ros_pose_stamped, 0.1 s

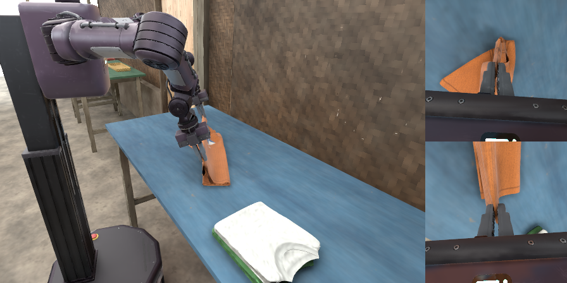R 426 -217 112, 33 -8 -94, 91 -24 34, 5. L 542 210 111, 33 -8 -94, 91 -24 34, 4. Base. Camera 217 -1011 568, 27 86 -43, 96 -29 1
right_pose: {position: {x: 0.4262, y: -0.2168, z: 0.1116}, orientation: {x: 0.782, y: 0.600, z: 0.106, w: 0.135}}
right_gripper: {position: 0.0055}
left_pose: {position: {x: 0.5419, y: 0.2100, z: 0.1109}, orientation: {x: 0.781, y: 0.601, z: 0.105, w: 0.135}}
left_gripper: {position: 0.0036}
base: {forward: 0.0000, left: 0.0000, turn_left: 0.000}

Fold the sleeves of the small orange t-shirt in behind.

right_pose: {position: {x: 0.4103, y: -0.2129, z: 0.0966}, orientation: {x: 0.776, y: 0.596, z: 0.126, w: 0.163}}
right_gripper: {position: 0.0072}
left_pose: {position: {x: 0.5260, y: 0.2139, z: 0.0958}, orientation: {x: 0.778, y: 0.594, z: 0.124, w: 0.163}}
left_gripper: {position: 0.0000}
